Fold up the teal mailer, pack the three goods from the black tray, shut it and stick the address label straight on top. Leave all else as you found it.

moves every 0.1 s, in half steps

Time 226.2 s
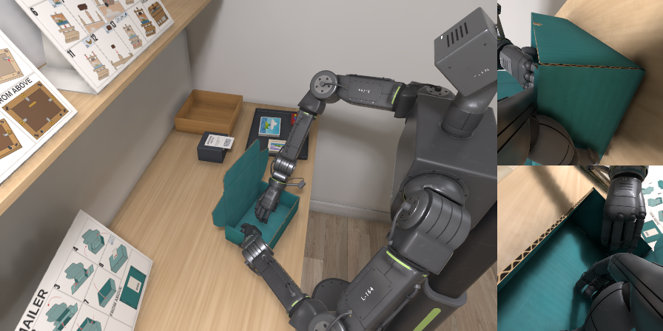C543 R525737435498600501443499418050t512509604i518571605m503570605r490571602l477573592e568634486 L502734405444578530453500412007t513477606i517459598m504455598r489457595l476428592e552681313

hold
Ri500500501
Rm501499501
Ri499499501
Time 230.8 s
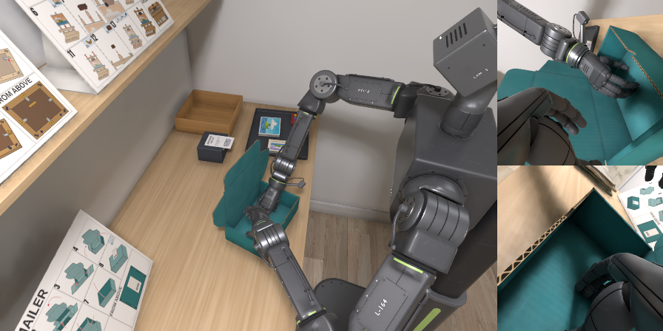C543 R525737435498600501443499418050t513508605i518569605m503571605r490571602l477573592e568633486 L507701398451582530474519405039t513487604i518435605m504435605r489434602l476432592e555673299

L490464495520466475500
L489466498520466475500
L489466500521466477500
L489464504520466479500
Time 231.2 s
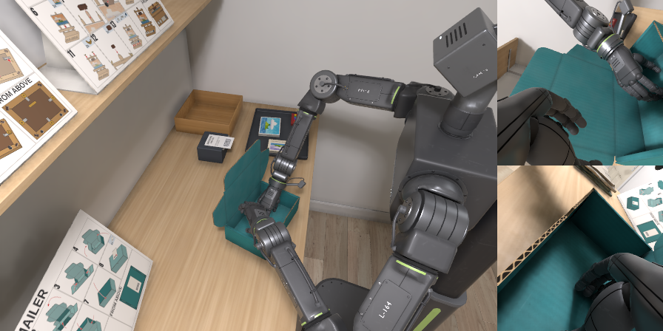C543 R525737435498600500443499418050t513508604i518570605m503571605r490571602l477573592e568633486 L506695398457585531497533406039t513487604i518435605m504435605r489434602l476432592e558675299

Ri500507500 L488460509520466479500
Rt504498501 L489456515521464481500
L491452521521464481500
L491450525519462484500
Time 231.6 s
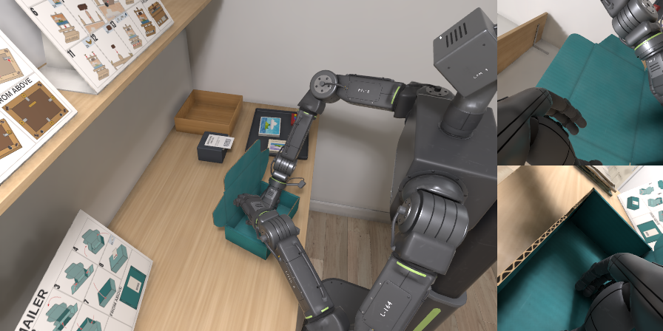C543 R525737435498600501443499418050t513508604i518570605m503571605r490571602l477573592e568633486 L504687400461586532521543412039t513487604i518435605m504435605r489434602l476432592e561681304

L493446531520462486500
L493442537520460490500
Ri500507499 L493438543520460492500
Rt503498500 L494434550519458493500
